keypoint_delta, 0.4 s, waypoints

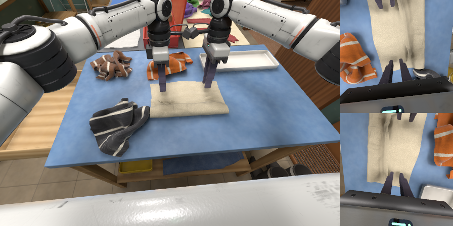R 151 403 421, 1 99 -13, -9 13 99, 22. L -29 404 404, 1 99 -13, 9 -13 -99, 23. Base. Head -5 56. Camera 1251, 0 83 56, 100 0 0

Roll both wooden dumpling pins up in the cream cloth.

R498489517499505520498497530 L499488516498506521497497531 B500500500
